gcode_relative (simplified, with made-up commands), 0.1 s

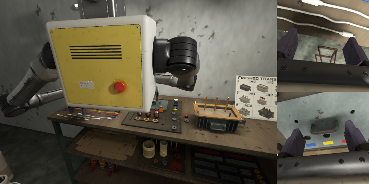R 576 -66 78, 0 0 -100, 6 100 0, 82. L 311 440 60, 0 0 -100, 0 -100 0, 94. Base. Camera -451 -207 573, 90 22 -38, 22 -97 -4

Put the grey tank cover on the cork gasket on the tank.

T1 G91 G1 X0.3 Y0.1 Z-8.0 A0.2 B-0.1 C0.0 S81.9
